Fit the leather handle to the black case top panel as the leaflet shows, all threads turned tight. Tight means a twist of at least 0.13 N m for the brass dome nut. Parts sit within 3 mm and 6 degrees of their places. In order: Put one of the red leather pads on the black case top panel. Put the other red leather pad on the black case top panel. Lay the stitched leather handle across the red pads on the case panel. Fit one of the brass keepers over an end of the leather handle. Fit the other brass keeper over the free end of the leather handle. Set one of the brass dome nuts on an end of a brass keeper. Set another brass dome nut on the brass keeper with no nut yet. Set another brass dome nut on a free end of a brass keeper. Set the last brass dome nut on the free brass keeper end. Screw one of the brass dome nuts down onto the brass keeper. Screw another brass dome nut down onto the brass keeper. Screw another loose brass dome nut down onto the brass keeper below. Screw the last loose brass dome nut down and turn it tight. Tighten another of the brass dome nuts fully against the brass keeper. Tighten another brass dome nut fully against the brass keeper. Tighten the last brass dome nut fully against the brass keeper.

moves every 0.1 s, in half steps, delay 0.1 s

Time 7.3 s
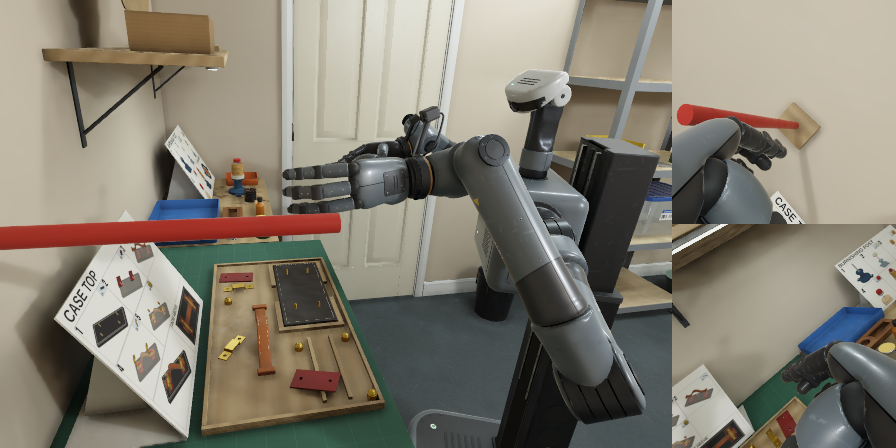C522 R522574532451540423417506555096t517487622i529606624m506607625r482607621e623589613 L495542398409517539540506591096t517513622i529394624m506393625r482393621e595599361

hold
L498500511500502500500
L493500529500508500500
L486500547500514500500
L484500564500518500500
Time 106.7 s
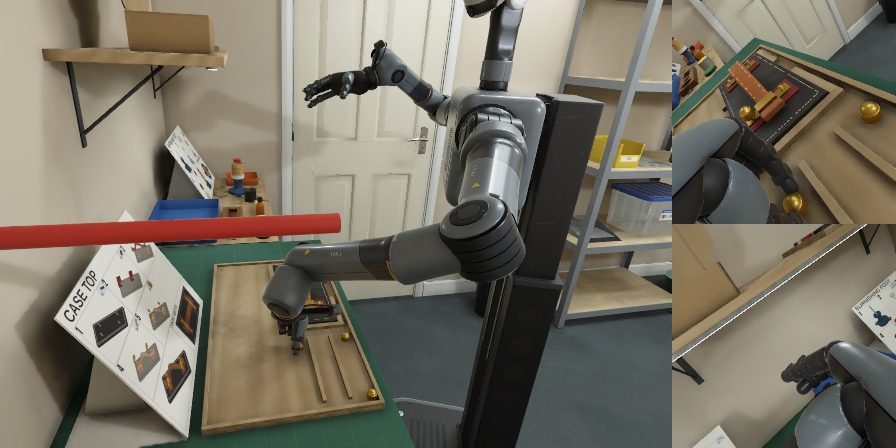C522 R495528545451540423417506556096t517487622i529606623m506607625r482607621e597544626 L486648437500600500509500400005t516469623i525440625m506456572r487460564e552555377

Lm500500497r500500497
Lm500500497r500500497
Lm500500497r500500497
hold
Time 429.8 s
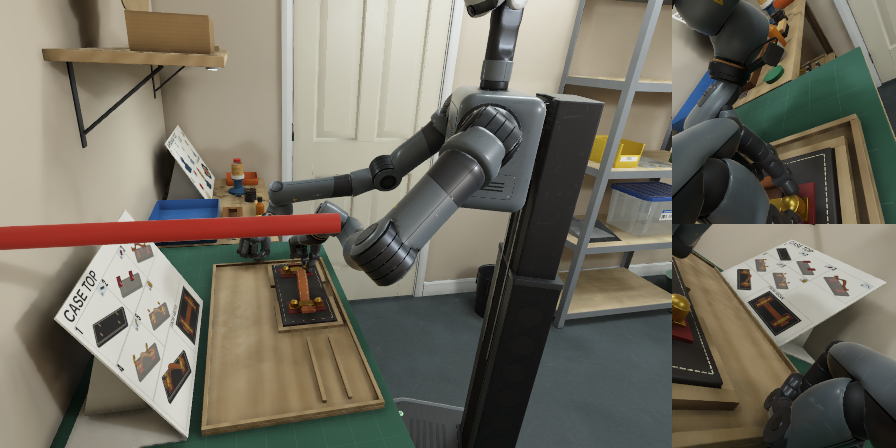C522 R444652530479591463456458421000t535562581i522520598m506544575r487540567e543586567 L485643517496600504565505424004t516469623i525441625m506455563r486458556e525579411

Rt493481507i505559524 L499500499500518500500t504486496r500499500
Rt493481508i505561524 L499500499501524499500
Rt493481507i505559524 L499500499501516499500
Rt493481508i505561524
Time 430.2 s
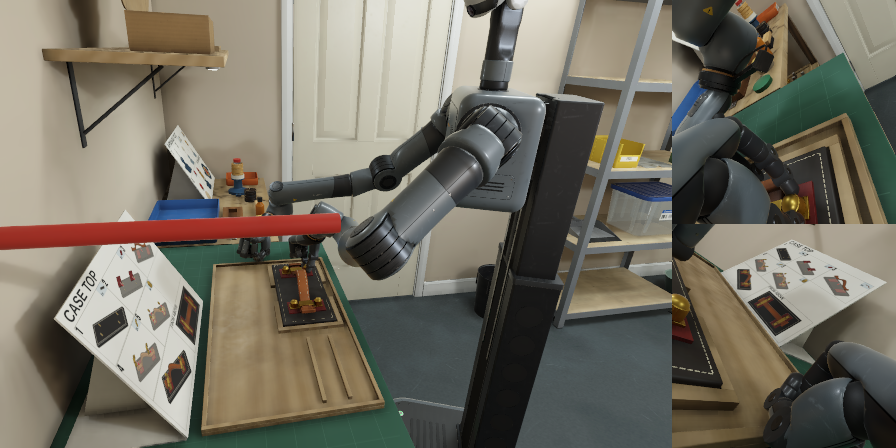C522 R444652530480591463456458421000t535562581i522520598m506544575r487540567e543586567 L485643517497600504554505416005t517469623i525440625m506455563r486457556e522575410

Rt493481507i505559524
Rt493481508i505561524
Rt493481507i505559524 L499502499500504500500
Rt493481508i505561524 L500502500499518499500
Rt493481507i505559524 L499500499499524499500
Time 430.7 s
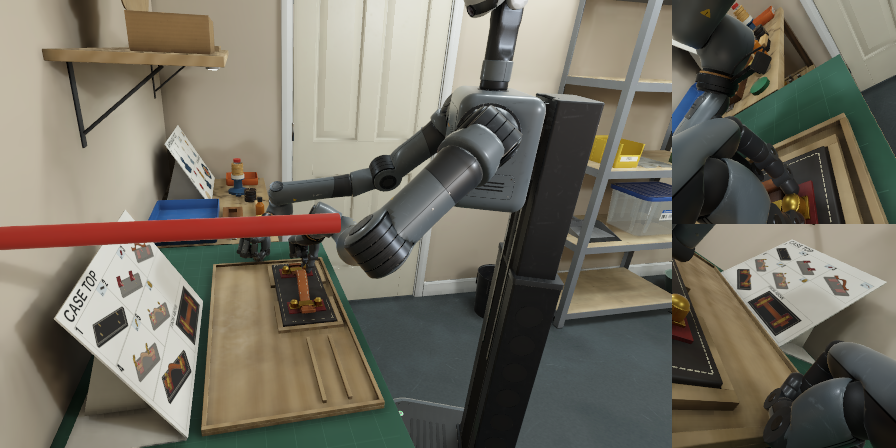C522 R444652530479591463456458421000t535562581i522520598m506544575r487540567e543586567 L485643517497600504551505414005t517469623i525440625m506455563r486457556e521573410

Rt493481508i505561524 L499500499500516500500
Rt493481507i505559524 Lt501485495i499515494
Rt493481508i505561525 Lt501481494i498518493
Rt493481507i505559524 Lt501478492i498521491
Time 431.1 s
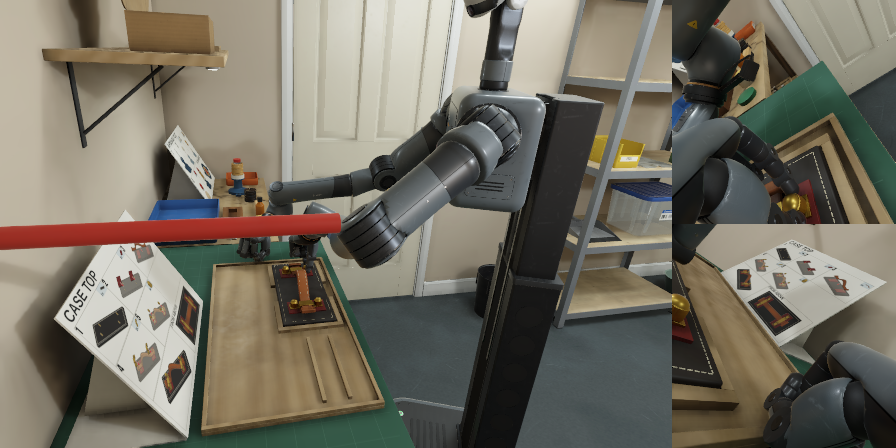C522 R444652530479591463456458421000t535562581i522520598m506544575r487540567e543586567 L485643517497600504543505410005t518468623i525440625m506455563r486457556e519570410

Rt493481508i505561524 L500500500501506499500t502474490i498525488m500500501
Rt493481507i505559524 L500500500501518499500t503472489i498528486
Rt493481508i505561524 L499500499500524500500t504471488i498529485
Rt493481507i505559525 L496500499500516500500
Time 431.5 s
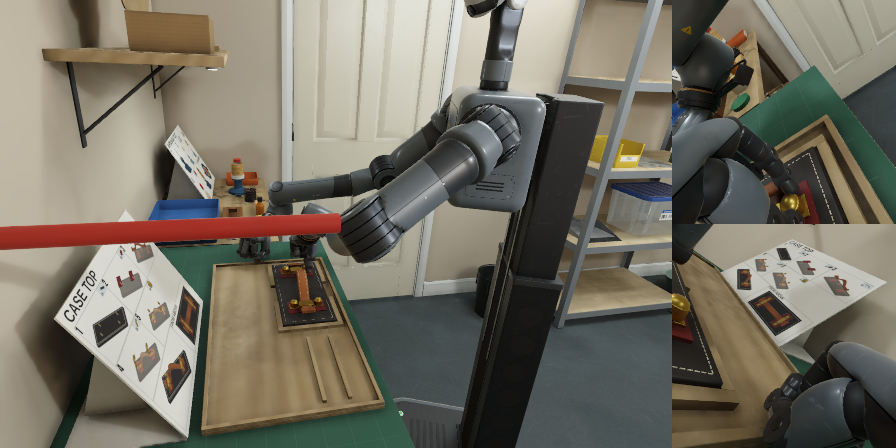C522 R444652530479591463456458421000t535562581i522520598m506544575r487540567e543586567 L486643518498600505533505406003t516467623i525442624m506455564r486457556e516566411

Rt493481508i505561524
Rt493481507i505559524 Li498527486
Rt493481508i505561524
Rt493481507i505559524 L491500497499502501500
Rt493481508i505561524 L491500497499512501500
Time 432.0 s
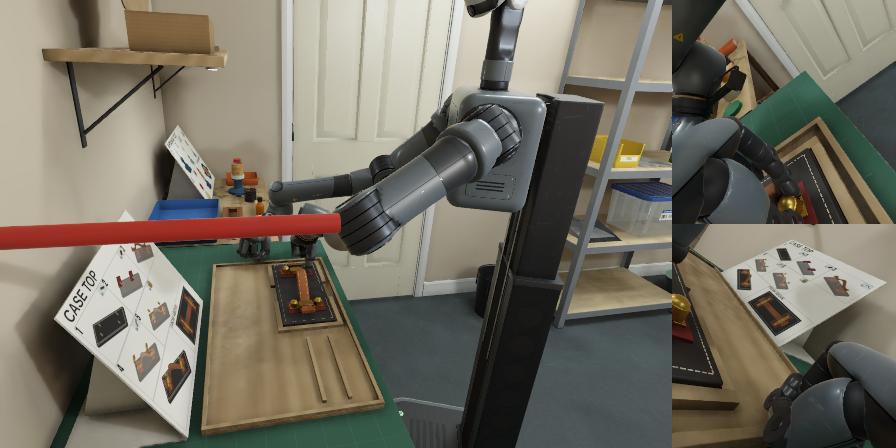C522 R444652530479591463456458421000t535562581i522520598m506544575r487540567e543586567 L486643518499600505530505405003t516467623i525442624m506455564r486457556e515565411

Rt493481507i505559524 L490500496500518500500
Rt493481508i505561524 L490500496500520500500e471456517
Rt493481507i505559524 L490500496500518500500
Rt493481508i505561524 L490500496500510500500
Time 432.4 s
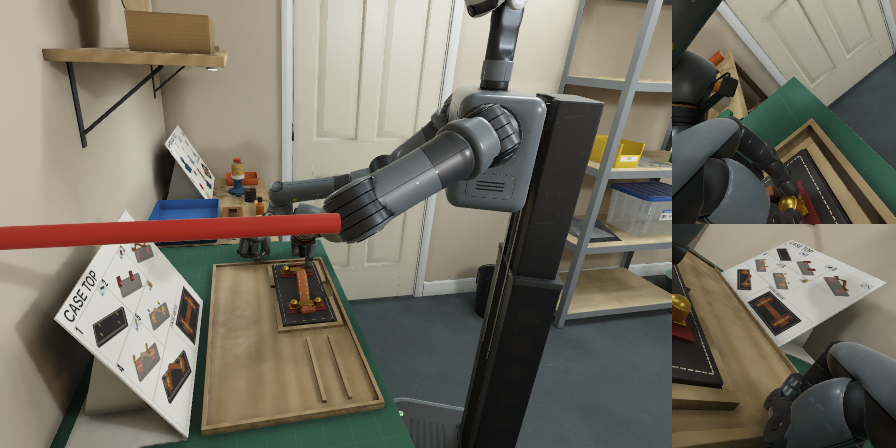C522 R444652530479591463456458421000t535562581i522520598m506544575r487540567e543586567 L486643518499600505517505402003t517467623i525441624m506455564r486457556e510557414

Rt493481507i505559524
Rt493481508i505561524
Rt493481507i505559524
Rt493481508i505560523 L491500497499498501500
Rt493481507i505559523 L491500497499490501500
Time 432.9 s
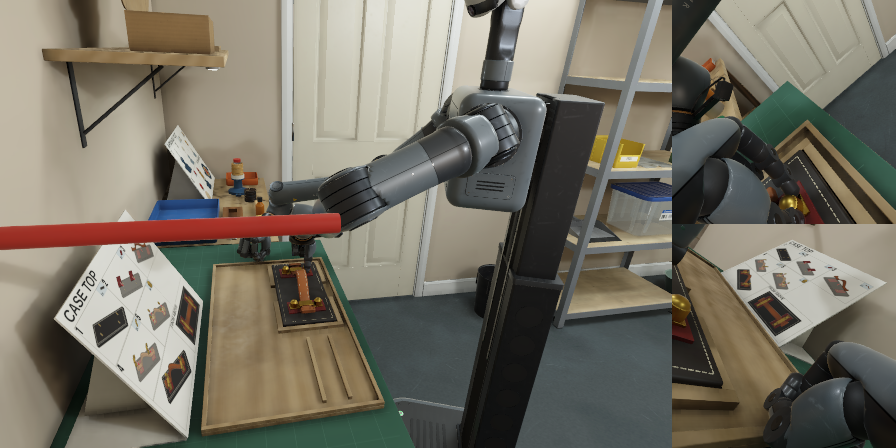C522 R444652530479591463456458421000t535562581i522520599m506544575r487540567e543586567 L486643518500600505515505401003t518467623i525441625m506455564r486457556e510557414

Rt493481508i505560523 L491500497500484500500
Rt493481507i505559524 L491500497501482501500
Rt493481508i505561524 L491500497500484503500
Rt493481507i505559524
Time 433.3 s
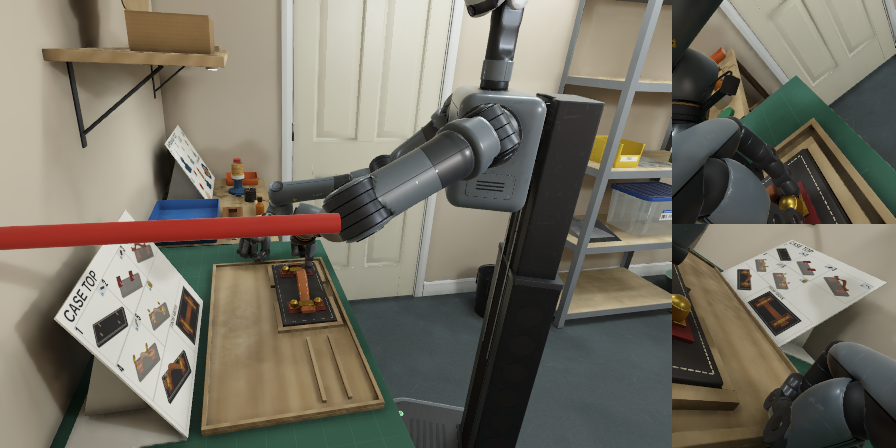C522 R444652530479591463456458421000t535562581i522520598m506544575r487540567e543586567 L486643518499600505526505404003t517467623i525441624m506455564r486457556e514563411

Rt493481508i505561524
Rt493481507i505559524
Rt493481508i505561524
Rt493481507i505559524 L499500499500500500500
Rt493481508i505561524
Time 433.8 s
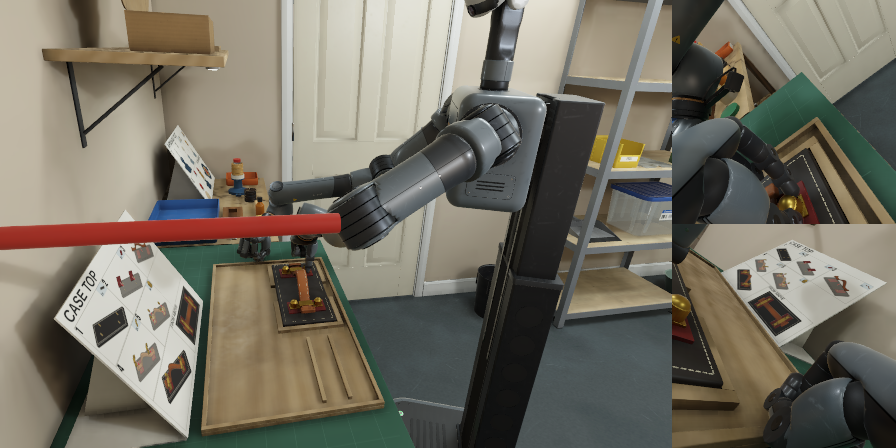C522 R444652530479591463456458421000t535562581i522520598m506544575r487540567e543586567 L486643518499600505528505404002t516467623i525442624m506455564r486457556e514563411

Rt493481507i505559524
Rt493481508i505561524
Rt493481507i505559524 L499500499
Rt493481508i505561524
Rt493481507i505559524
Rt493481508i505561524 Lt505474488i499520489
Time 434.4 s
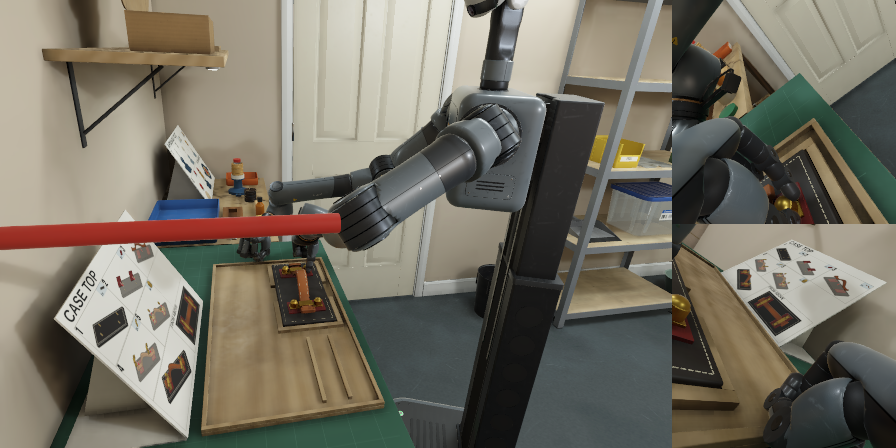C522 R444652530479591463456458421000t535562581i522520598m506544575r487540567e543586567 L487643517500600504528504404000t517461621i523457618m506455564r486457556e515563411

Rt493481507i505559524 Lt503478490i499512493
Rt493481508i505561524 Li499511493
Rt493481507i505559524 Lt502478489i499511492
Rt493481508i505561524 Lt502482491i500508494r500501501
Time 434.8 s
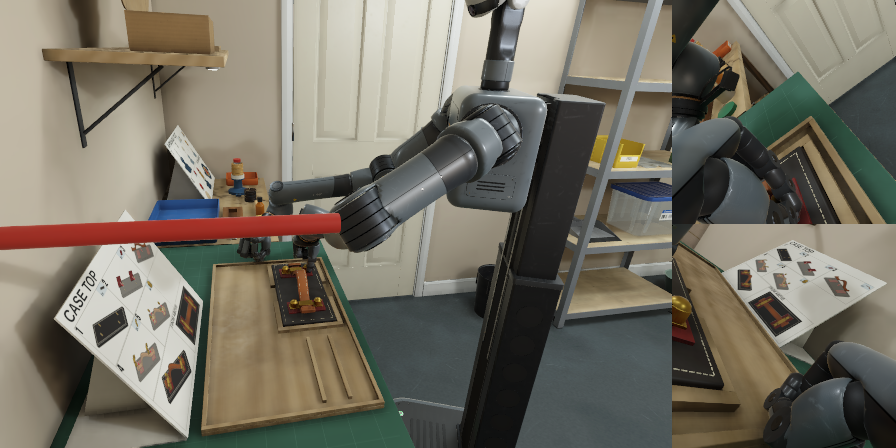C522 R444652530479591463456458421000t535562581i522520598m506544575r487540567e543586567 L487643516499600504528504404000t517460621i523457619m506455564r486457556e515563411

Rt493481507i505559524 Lt500495497i500495501m500501505r500502504
Rt493481508i505561524 Lt499511502i502480506m500502508r500500507
Rt493481507i505559524 Lt498516502i502474507m500500506r500502508
Rt493481508i505561524 Lt498517502i503470508m500499506r500501507
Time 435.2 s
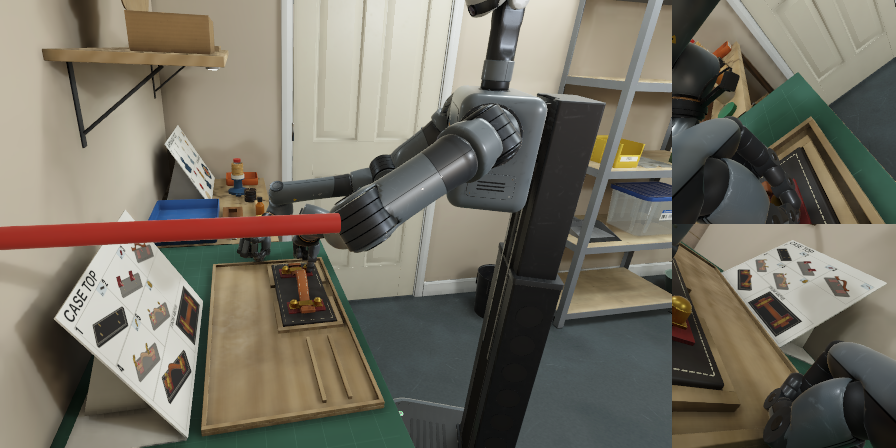C522 R444652530479591463456458421000t535562581i522520598m506544575r487540567e543586567 L488643517499600505527505404000t515468622i524454618m506457570r487458563e515563411

Rt493481507i505559524 Lt500508501i503469508m500500504
Rt493481508i505561524 Lt500502501i502477505
Rt493481507i505559524 Lt501498500i500499500
Rt493481508i505561524 Lt501498500i499508499
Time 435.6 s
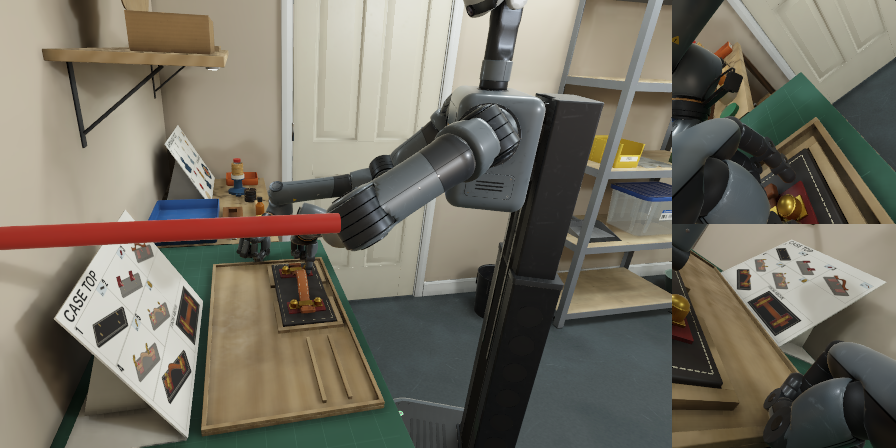C522 R444652530480591463456458421000t535562581i522520598m506544575r487540567e543586567 L486643518499600505527505404019t515476623i526424627m506457574r487459567e514563411

Rt493481507i505559524 Lt501498500i499510498
R503508494t493481508i505560523
Rt493481507i505559523
Rt493481508i505561524 Lt501499500i500502500
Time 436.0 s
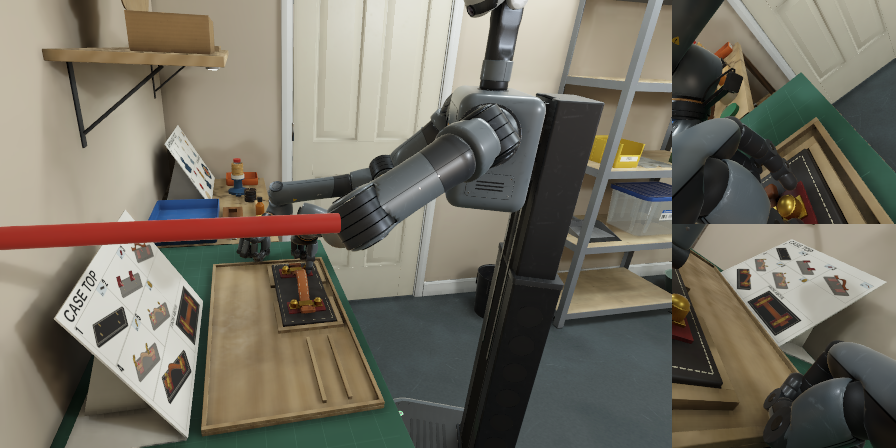C522 R444652530479591463456458421000t535562581i522520598m506544575r487540567e543586567 L486643518499600505528505404013t516474623i525433625m506457574r487459567e514563411

Rt493481507i505559524
R503506497t493481508i505561524 Lt500499500
Rt493481507i505559524 Lt500499500i500501500
Rt493481508i505561524
Rt493481507i505559525 L500500500
Rt493481508i505561525
Rt493481507i505559524
Rt493481508i505561524 L496500499
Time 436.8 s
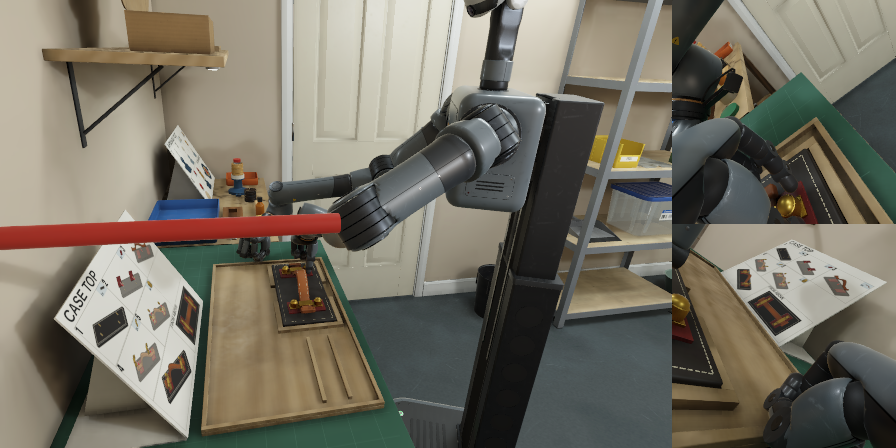C522 R444652530479591463456458421000t535562581i522520598m506544575r487540567e543586567 L486643518499600505528505404010t517473623i525435625m506457574r487459567e514563411

Rt493481507i505559524 L491500497
Rt493481508i505561524 L491500497500498500500
Rt493481507i505559524
Rt493481508i505561524
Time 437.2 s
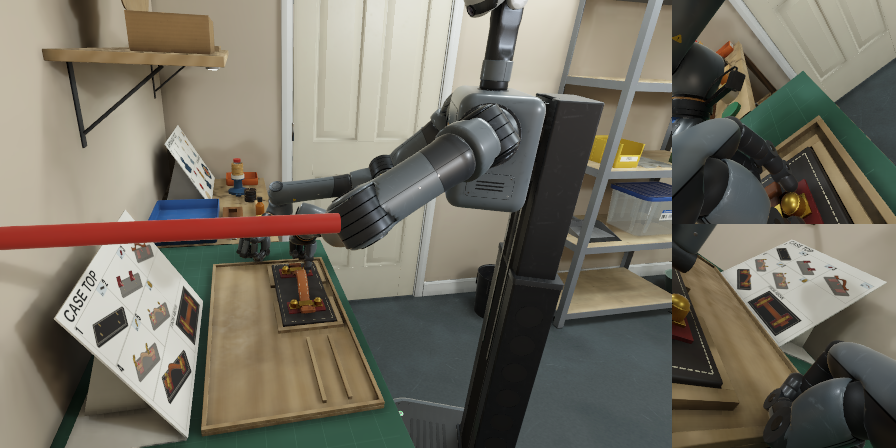C522 R444652530479591463456458421000t535562581i522520598m506544575r487540567e543586567 L485643517499600505528505404010t517473623i525435625m506457574r487459567e514563411

Rt493481507i505559524
Rt493481508i505561524
Rt493481507i505559524 L500500500500494500500
Rt493481508i505561524 L503500500500482500500
Rt493481507i505559524 L503498500500472500500
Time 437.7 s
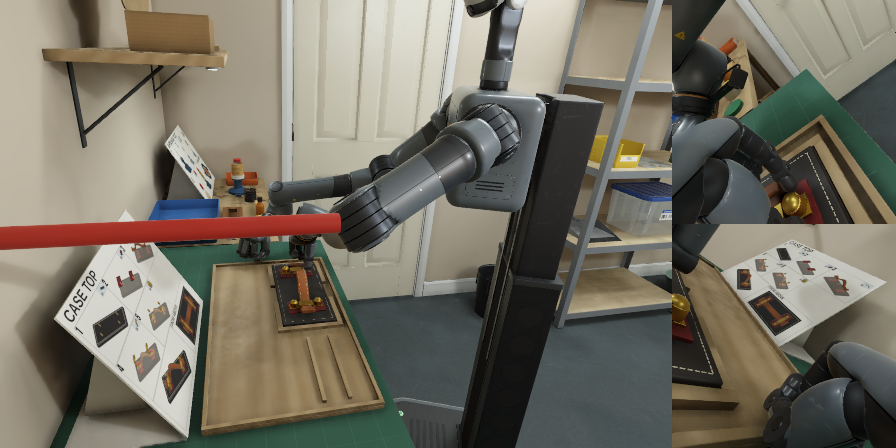C522 R444652530479591463456458421000t535562581i522520598m506544575r487540567e543586567 L485643518499600505534505406010t517473623i525435625m506457574r487459567e516566411

Rt493481508i505561524 L500498500499470501500
Rt493481507i505559524 L500500500500470503500
Rt493481508i505561524 L501502501501470501500
Rt493481507i505559525 L501502499500476500500
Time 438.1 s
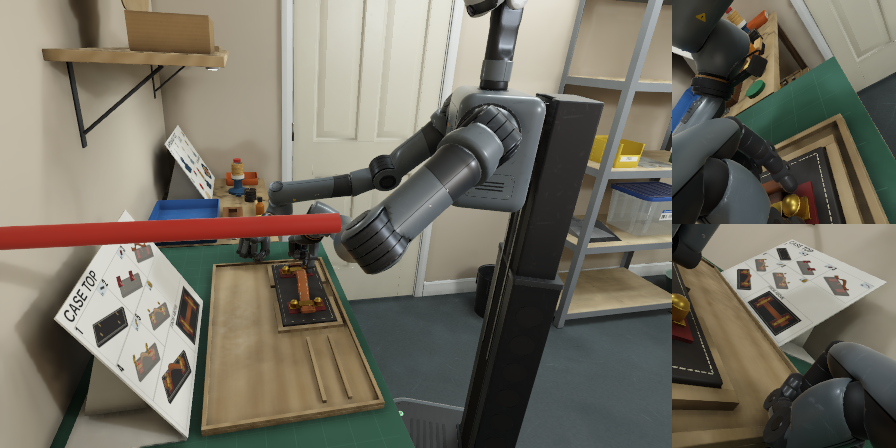C522 R444652530479591463456458421000t535562581i522520598m506544575r487540567e543586567 L485643517497600504555505417010t517473623i525435625m506457574r487459567e522575410

Rt493481508i505561525
Rt493481507i505559524
Rt493481508i505561524
Rt493481507i505559524
Rt493481508i505561524 L499500499t500496500i499505500
Rt493481507i505559524
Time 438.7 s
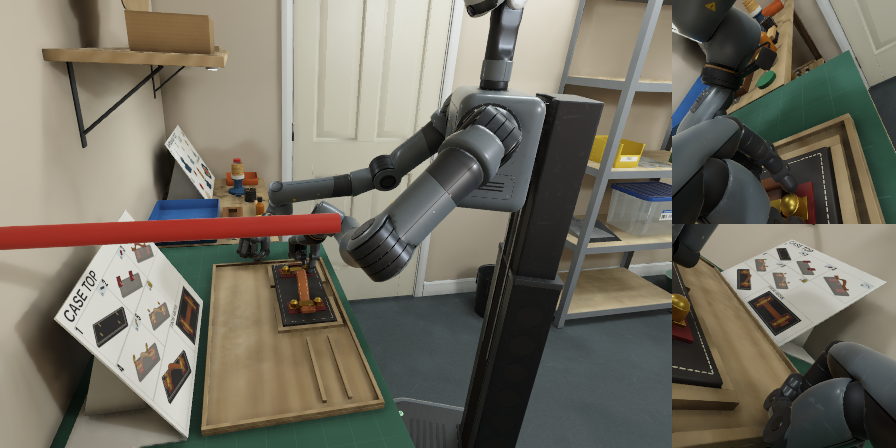C522 R444652530479591463456458421000t535562581i522520598m506544575r487540567e543586567 L485643517497600504559505419010t517473623i525436625m506457574r487459567e523576410

Rt493481508i505561524 L497500497i499505500
Rt493481507i505559524 Lt501500500i500502499
Rt493481508i505561524 Lt501489497i499512495m500500499r500500498
Rt493481507i505559524 L499502499t502478492i498522490m500500497r500500497
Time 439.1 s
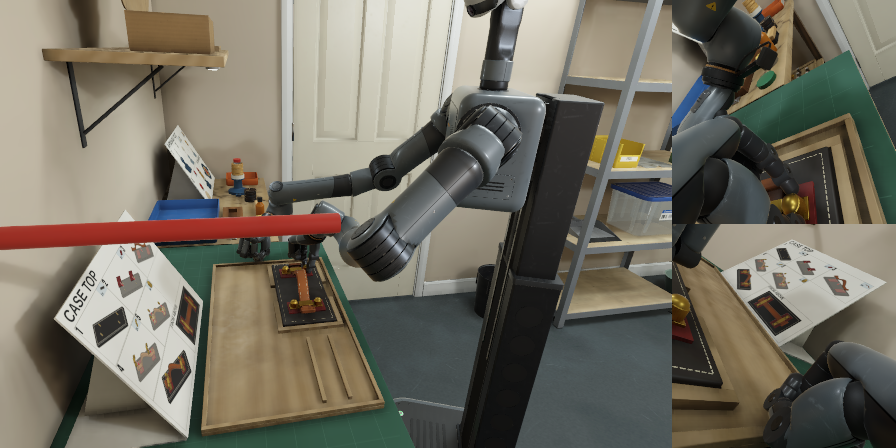C522 R444652530479591463456458421000t535562581i522520598m506544575r487540567e543586567 L485643517497600504559505419005t517470623i525440625m506457574r487459567e523576410

Rt493481508i505561524 Lt503471488i498529485
Rt493481507i505559524 Li498528486m500500497r500500497
Rt493481508i505561524 Lm500500497r500500497
Rt493481507i505559524 Lt506473489m500500497r500500497
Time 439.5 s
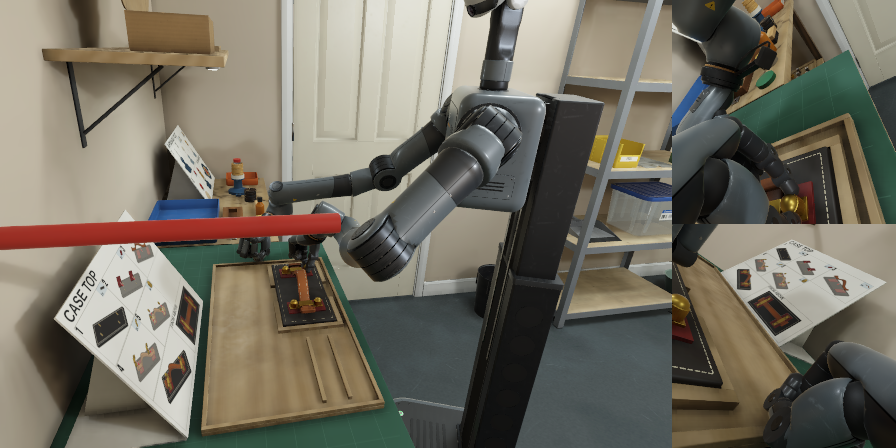C522 R444652530479591463456458421000t535562581i522520598m506544575r487540567e543586567 L485643517497600504559505419002t514467622i525441624m506456570r487459563e524576410

Rt493481508i505561524 Lm500500497r500500497
Rt493481507i505559524
Rt493481508i505561524 Lt507473489m500500497r500499497
Rt493481507i505559524 L497500497500508500500
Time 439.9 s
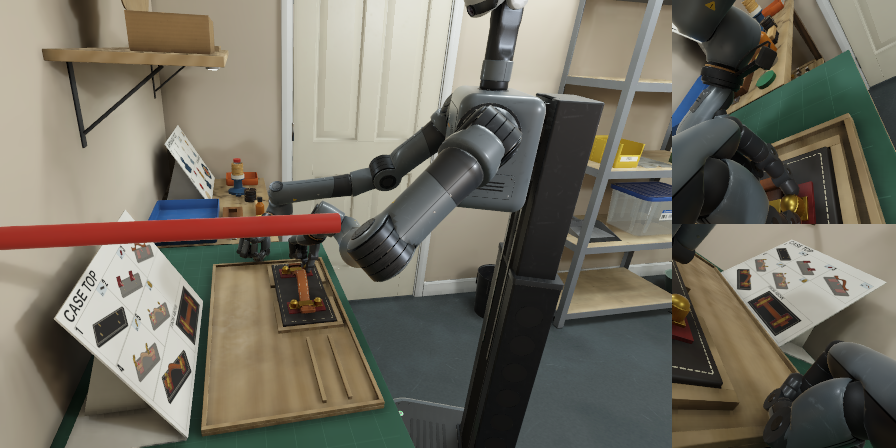C522 R444652530479591463456458421000t535562581i522520598m506544575r487540567e543586567 L485643517497600504559505420002t514468622i525441624m506456567r487459559e524576410

Rt493481508i505561524 L497500497500522500500
Rt493481507i505559524 L497500497500524500500m500499498r500499498
Rt493481508i505561524 L497500497
Rt493481507i505559524
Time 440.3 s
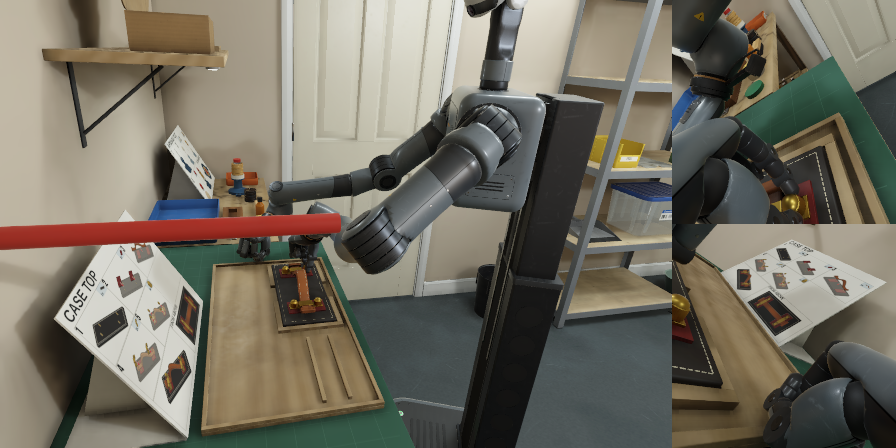C522 R444652530479591463456458421000t535562581i522520598m506544575r487540567e543586567 L485643517497600504549505413003t516468623i525441624m506456564r486458557e521573410

Rt493481508i505561524
Rt493481507i505559524
Rt493481508i505561524 L497500497500510500500
Rt493481507i505559523 L497500497500524500500
Rt493481508i505560523 L497500497500524500500
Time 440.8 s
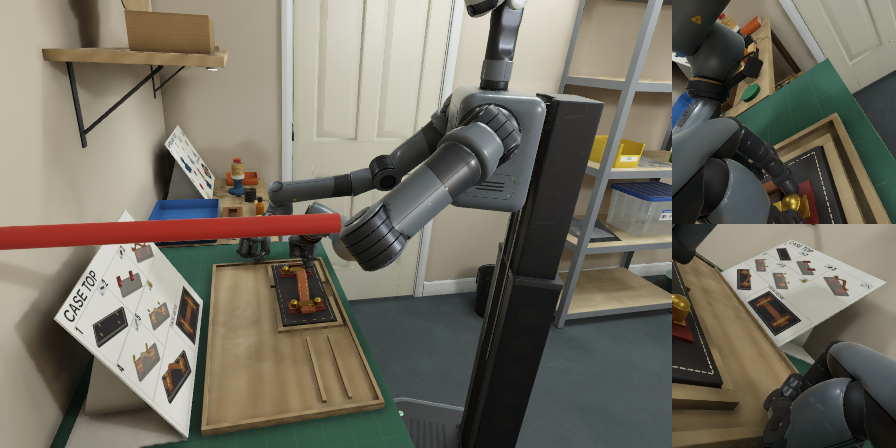C522 R444652530479591463456458421000t535562581i522520599m506544575r487540567e543586567 L485643517497600504541505409004t517468623i525441624m506455564r486458556e519570410

Rt493481507i505559523 L497500497
Rt493481508i505561524
Rt493481507i505559524
Rt493481508i505561524
Rt493481507i505559524 L497500497500506500500
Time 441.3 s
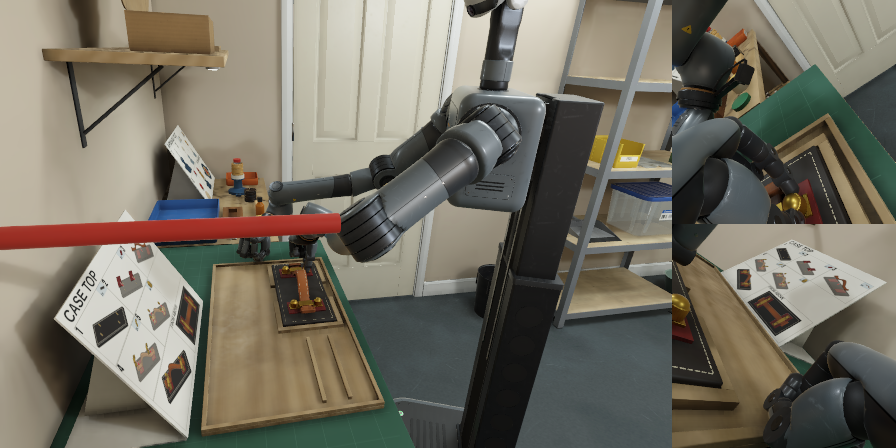C522 R444652530479591463456458421000t535562581i522520598m506544575r487540567e543586567 L485643517498600504537505407004t518468623i525441624m506455564r486458556e517568410

Rt493481508i505561524 L497500497500516500500
Rt493481507i505559524 L497500497500516500500
Rt493481508i505561524
Rt493481507i505559524 L498500496501504499500
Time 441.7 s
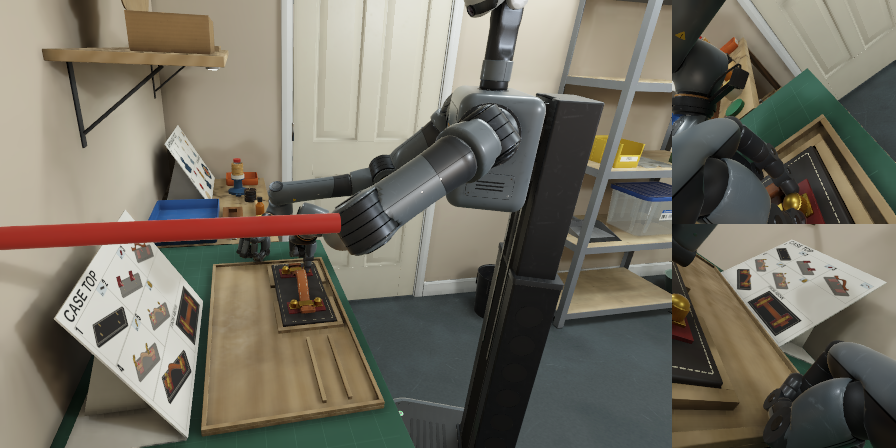C522 R444652530479591463456458421000t535562581i522520598m506544575r487540567e543586567 L484643518498600505529505405004t519468623i525440625m506455564r486458556e515564411

Rt493481508i505561524 Lt501472488
Rt493481507i505559524
Rt493481508i505561524
Ri505559524 L499500499499494501500
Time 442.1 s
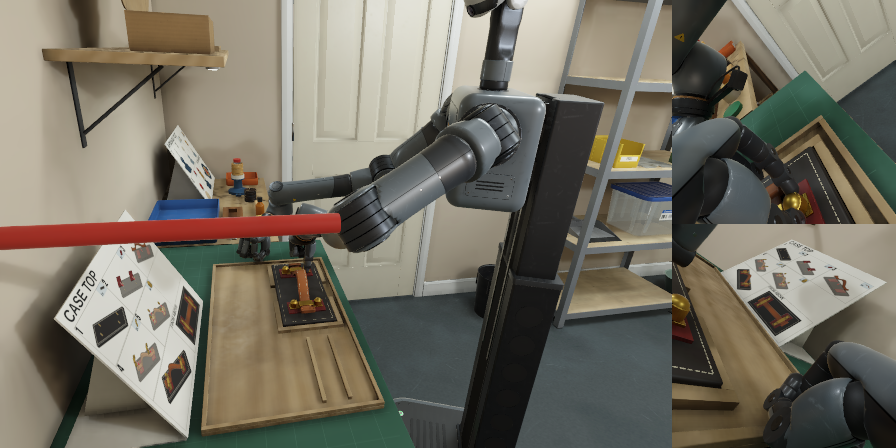C522 R444652530479591463456458421000t535562581i522520598m506544575r487540567e543586567 L485643517499600505529505404004t518468623i525440625m506455564r486458556e515564411

Rt493481506i505561524 L499500499499482501500
Rt493481507i505559524 L500500497500474500500
Rt493481508i505561524 L500500497500472500500e523530496
Rt493482506i505559524 L499500499500478500500
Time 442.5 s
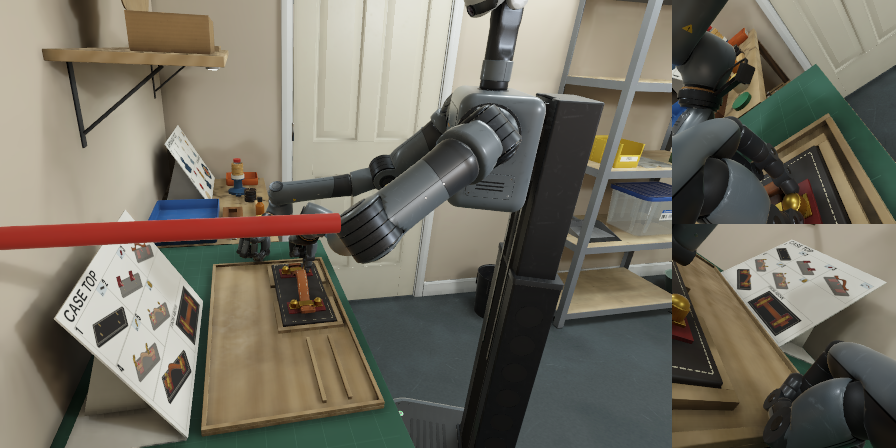C522 R444652530479591463456458421000t535562581i522520598m506544575r487540567e543586567 L485643517498600504543505410003t516467622i525440625m506455564r486458556e520571410

Rt493481507i505561524
Rt493481508i505559524
Rt493482506i505561524
Rt493482507i505559524
Rt493481508i505561524 L499500499500500500500
Rt493482506i505559524
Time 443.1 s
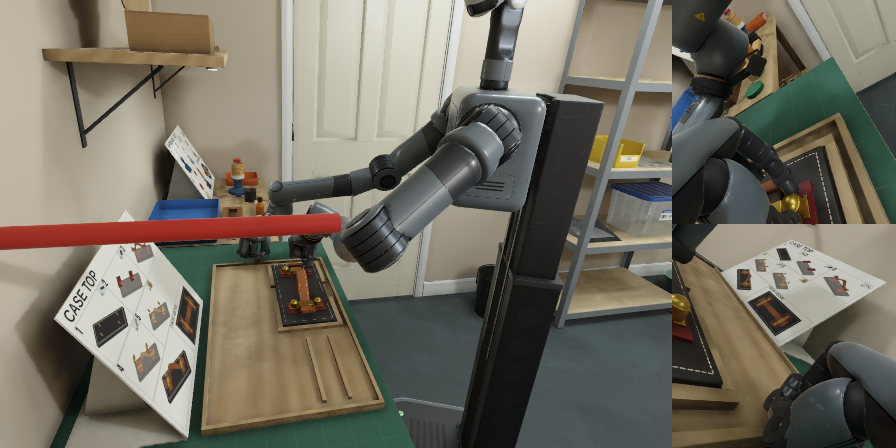C522 R444652530479591463456458421000t535562581i522520598m506544575r487540567e543586567 L485643517498600504549505413003t515467622i525441625m506455564r486458556e521572410

Rt493481507i505561524
Rt493481508i505559524
Rt493482506i505561524 Lt503484495i498518493
Rt493482507i505559524 Lt501497499i500503499
Rt493481508i505561524 Lt500501500i500499500
Rt493482506i505559524 Lt500501500i500499500
Ri505561524 Lt499501500i500498500
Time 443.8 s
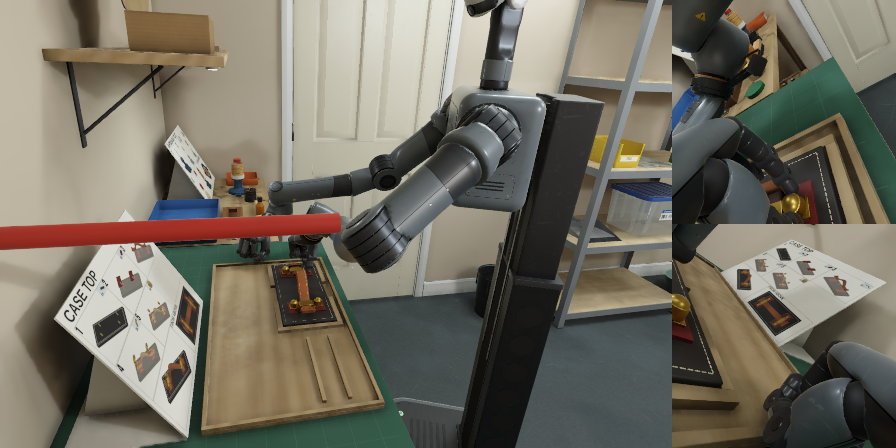C522 R444652530479591463456458421000t535562581i522520598m506544575r487540567e543586567 L485643517497600504549505413006t515469623i525439625m506455564r486458556e521572410

Rt493481508i505559524 Lt500502500
Rt493482506i505561524 Li500498500
Rt493482507i505559524 Li500499500
Rt493481508i505561524 Lm500501503r500501502
Rt493482506i505559524 Lt501500501i500499500m500500506r500501505
Rt493482507i505561524 Lm500501507r500500506
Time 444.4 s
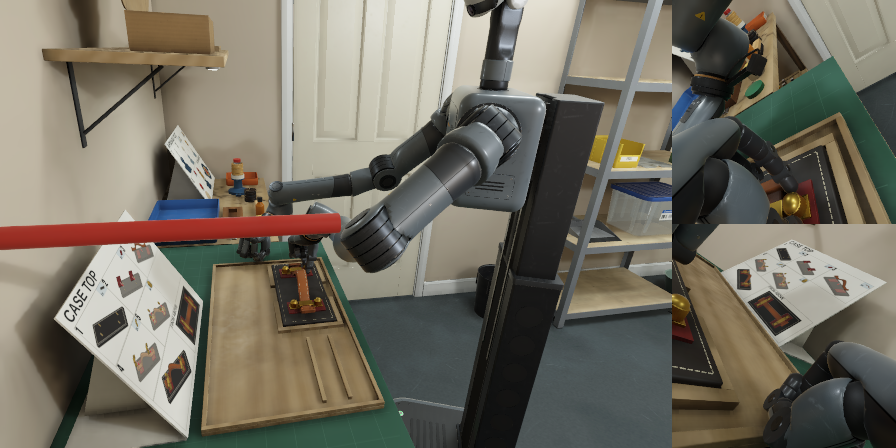C522 R444652530479591463456458421000t535562581i522520598m506544575r487540567e543586567 L485643517498600504549505413009t515471623i525436625m506456566r487458557e521572410

Rt493481508i505559524 Lt501500501m500500506r500501506
Rt493482506i505561524 L499500499t501500500m500500505r500501505
Ri505559524 Lr500501504
Rt493481508i505561524
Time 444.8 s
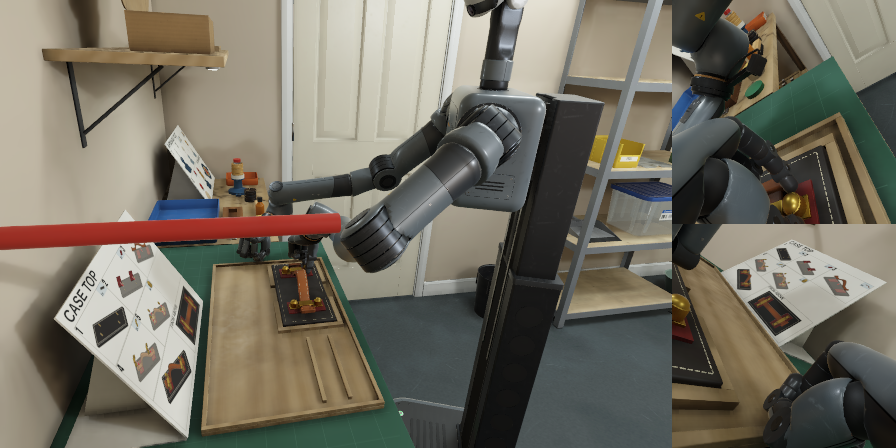C522 R444652530479591463456458421000t535562581i522520598m506544575r487540567e543586567 L485643517498600504549505413009t516472624i525436625m506456574r487459565e520572410

Rt493482506i505559524
Rt493482507i505561524
Rt493481508i505559524 L499496499
Rt493482506i505561524 L499486499
Ri505559524 L496476499500498500500
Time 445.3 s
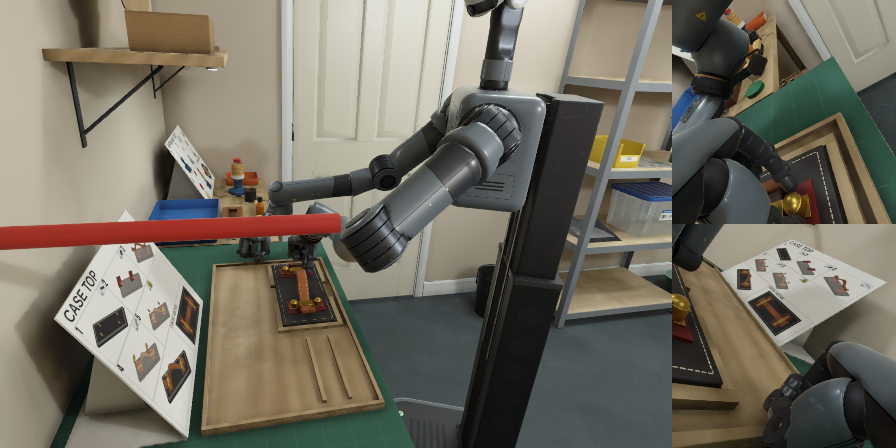C522 R444652530479591463456458421000t535562581i522520598m506544575r487540567e543586567 L484642517498600504549505413009t516472624i525436625m506456574r487460566e520571410

Rt493481508i505561524 L484472496500488500500
Rt493482506i505559524 L471474493500476500500
Rt493482507i505561524 L454486488500466500500
Rt493481508i505559524 L447498486500462500500
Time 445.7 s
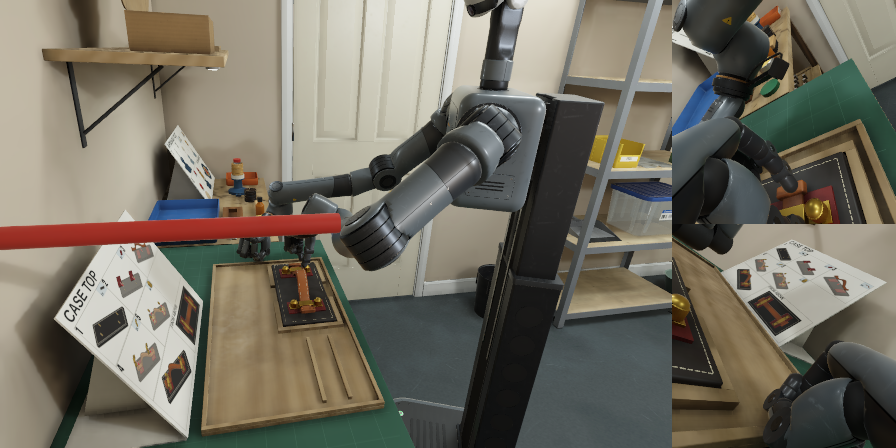C522 R444652530479591463456458421000t535562581i522520598m506544575r487540567e543586567 L480636516497600504560505420009t516472624i525436625m506456574r487460566e521572410

Rt493482506i505561524 L451508488499466501500
Ri505559524 L466514490499476501500
Rt493481508i505561524 L483518495501488501500
Rt493482506i505559524 L494518497
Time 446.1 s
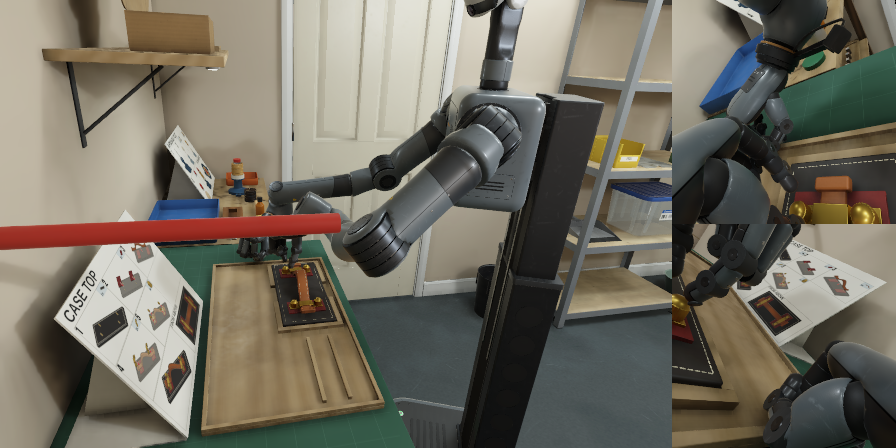C522 R444652530479591463456458421000t535562581i522520598m506544575r487540567e543586567 L471638513496600503576505435009t516472624i525436625m506456574r487460566e522576412

Ri505561524 L499510499
Rt493481507i505559524
Rt493482506i505561524
Ri505559524
Ri505561524 L499502499
Ri505559524 L499506499
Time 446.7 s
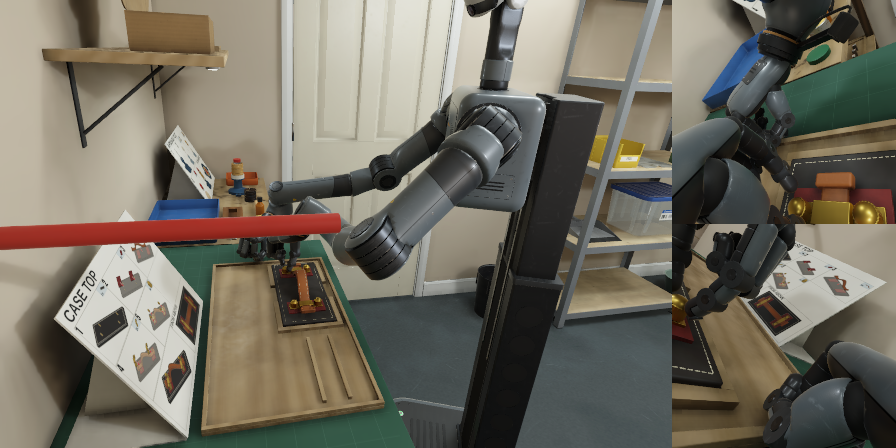C522 R444652530479591463456458421000t535562581i522520598m506544575r487540567e543586567 L470640513496600503576505436009t516472624i525436625m506456574r487460566e523577412

Ri505561524 L500508500
Ri505559524 L500508500
Ri505561524 L500508500
Ri505559524 L499508499
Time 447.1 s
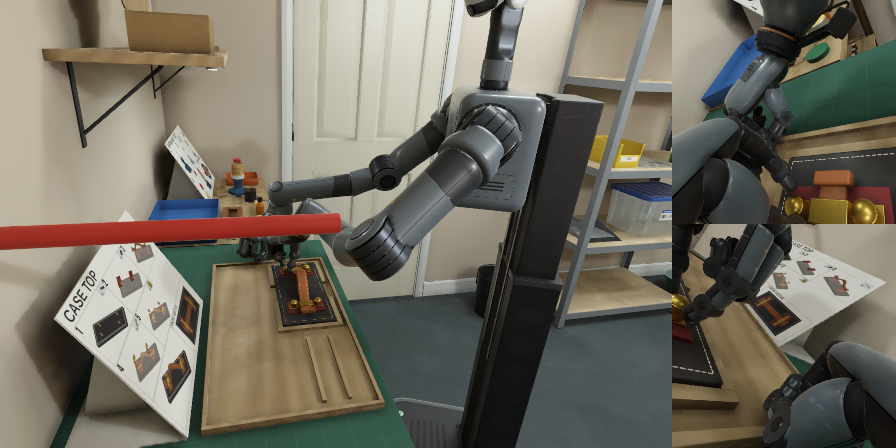C522 R444652530479591463456458421000t535562581i522520599m506544575r487540567e543586567 L470642513496600503576505436009t516472624i525436625m506456574r487460566e523578413

Ri505561524 L499506499
Ri505559524
Ri505561524
Ri505559523
Ri505561523
Ri505559524 Lt500496500i499505500
Ri505561524 Lt500495500
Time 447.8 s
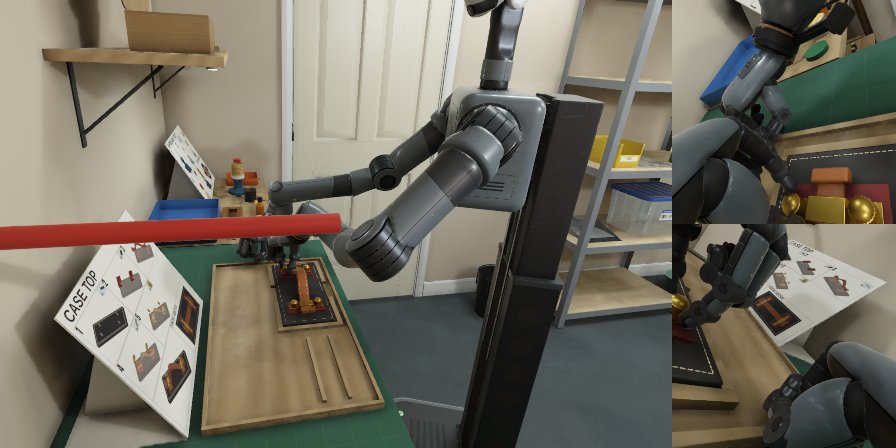C522 R444652530479591463456458421000t535562581i522520598m506544575r487540567e543586567 L470643513496600503576505436009t516471624i525436625m506456574r487460566e523578413

Ri505559524 Li499506500
Ri505561524 Lt501496499i500504499
Ri505559524 Lt502485495i499515494m500500498r500500498
Ri505561524 Lt504474490i498525488m500500497r500500497
Ri505559524 Lt504470487i497529485m500500497
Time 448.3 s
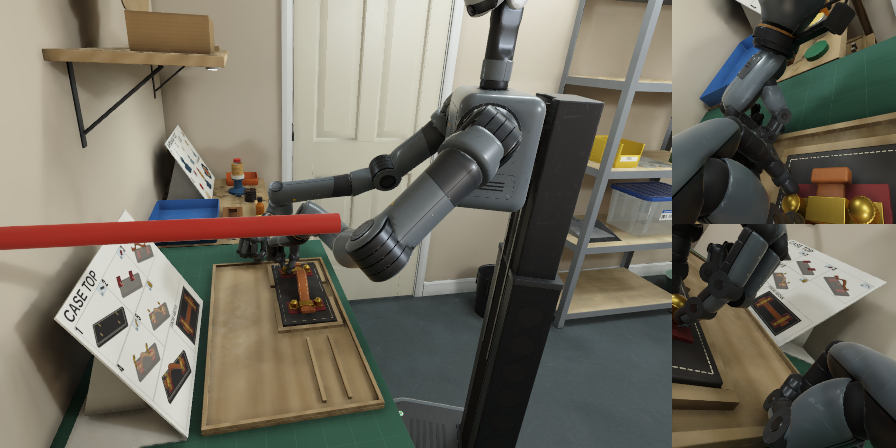C522 R444652530479591463456458421000t535562581i522520598m506544575r487540567e543586567 L470643513496600503576505436004t516468623i525440625m506456573r487459565e523578413

Ri505561524 Lt505470487i498529485m500500497r500500497
Ri505559524 Lm500500497r500500497
Ri505561524 Lm500500497
Ri505559524 Lm500500497r500500497
